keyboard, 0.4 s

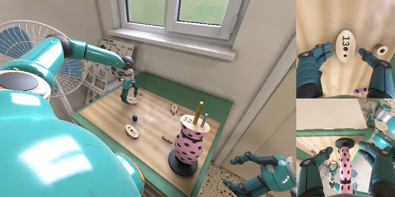R 261 442 176, -46 83 31, -56 0 -83, 64, tips 0 -41 145, 12 40 147, -12 40 147. L -115 526 660, 0 100 0, 60 0 80, 67, tips 0 43 146, 12 -42 147, -12 -42 146. Base. Camera 564, -1 63 78, 100 1 0

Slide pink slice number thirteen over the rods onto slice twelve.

L> f10 x7
